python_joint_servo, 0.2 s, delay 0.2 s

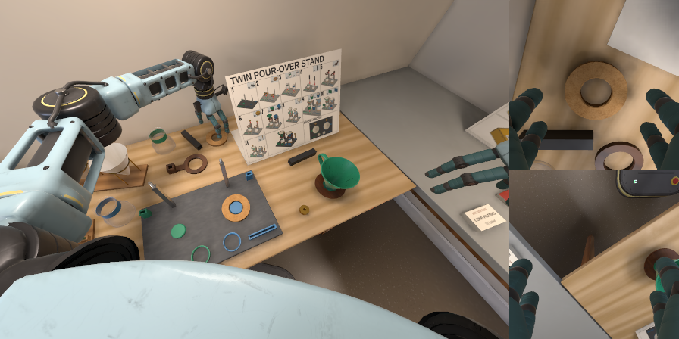R joints 84 88 -63 120 100 -108 -57, 365 -378 1021, 0 0 -100, 0 100 0, 112, tips 19 -66 131, 19 66 131, -19 66 131, -19 -66 131. L joints 84 36 -91 62 -92 83 -97, 590 271 850, -1 0 -100, -53 -84 1, 96, tips 19 56 131, 19 -56 131, -19 -56 131, -19 56 131. Torso joints 649. Base. Head 12 57. Camera 122 13 1335, 53 11 -84, 20 -98 0
right.servo_j([1.459, 1.543, -1.106, 2.088, 1.746, -1.877, -0.999])
right.gripper.move(0.112)
right.move_thumb(0.019, -0.066, 0.131)
right.move_index(0.019, 0.066, 0.131)
right.move_middle(-0.019, 0.066, 0.131)
right.move_ring(-0.019, -0.066, 0.131)
left.servo_j([1.458, 0.637, -1.594, 1.077, -1.601, 1.453, -1.693])
left.gripper.move(0.096)
left.move_thumb(0.019, 0.056, 0.131)
left.move_index(0.019, -0.056, 0.131)
left.move_middle(-0.019, -0.056, 0.131)
left.move_ring(-0.019, 0.056, 0.131)
torso.move(0.649)
base.move(0.000, 0.000, 0.000)
head.move(0.202, 1.001)

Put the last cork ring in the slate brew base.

right.servo_j([1.459, 1.542, -1.106, 2.087, 1.746, -1.877, -0.999])
left.servo_j([1.419, 0.633, -1.605, 1.077, -1.619, 1.402, -1.685])
left.move_middle(-0.019, -0.057, 0.131)
left.move_ring(-0.019, 0.057, 0.131)
